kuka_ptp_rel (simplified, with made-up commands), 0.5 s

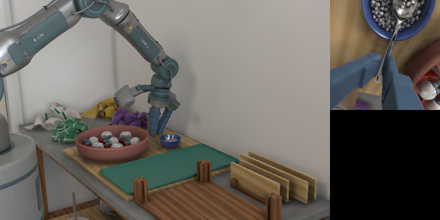R joints -20 56 80 15 49 -96, 610 258 47, -14 16 -98, -96 -28 9, 8. Torso joints 232. Base. Camera 49 -1374 622, 33 90 -28, 93 -36 -4

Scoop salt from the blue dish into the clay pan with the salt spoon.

PTP_REL {A1 -8.04, A2 2.53, A3 -5.10, A4 -24.98, A5 5.46, A6 25.10}
GRIP(0.0)
